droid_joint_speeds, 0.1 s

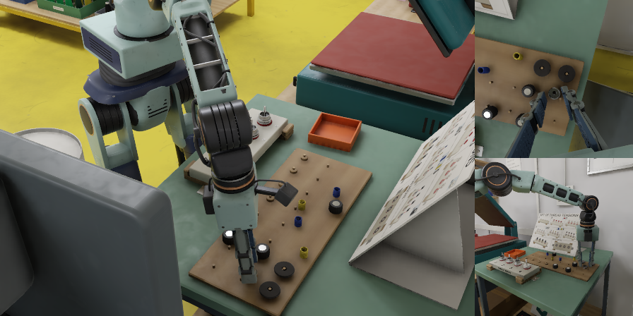R joints 17 71 -10 39 17 69 -75, 701 -219 44, 8 9 -99, 75 -67 0, 34. Torso joints 444. Base. Camera 1208 -640 771, -62 49 -61, 63 78 -1

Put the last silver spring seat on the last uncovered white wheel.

[0.00, 0.03, 0.01, 0.02, 0.00, -0.05, -0.01, 0.75, 0.000, 0.000, 0.000, 0.00]
